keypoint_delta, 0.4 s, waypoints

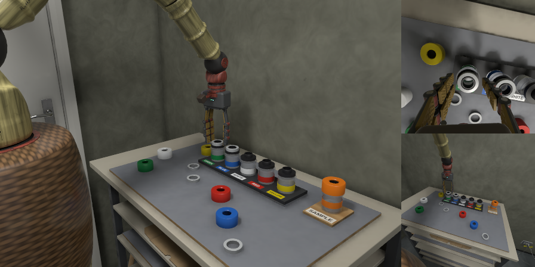R 50 399 1148, 0 100 0, 77 0 -64, 60. Base. Camera 1360, -1 31 95, 100 3 0

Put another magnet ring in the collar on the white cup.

R487476494501500500501501501 B501501500
